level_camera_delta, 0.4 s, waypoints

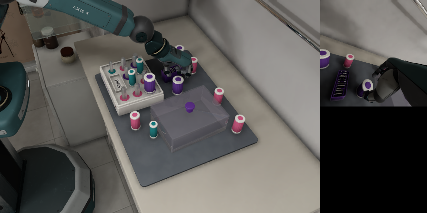R 69 679 731, 2 99 16, 99 0 -10, 29, tips 15 17 124, 15 77 126, 6 43 74. Base. Camera 773, 1 76 65, 100 -1 0

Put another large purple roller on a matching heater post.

R501513500500500500495t500505500i500493500m500500499
